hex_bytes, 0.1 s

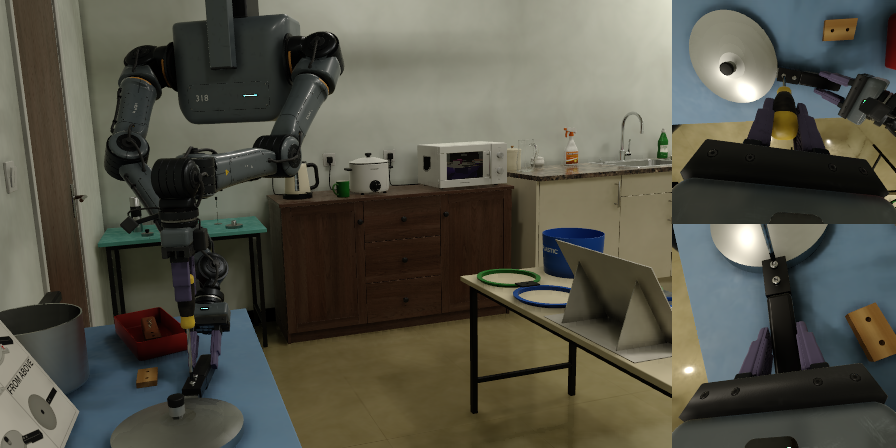R -293 479 1163, 2 74 -67, -100 -1 -3, 34. L -288 299 1060, 0 100 0, -3 0 100, 29. Base. Camera 513, -1 17 98, 100 4 0

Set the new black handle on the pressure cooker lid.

800800800800800800FFF7FE80780980C809689FFF800800800
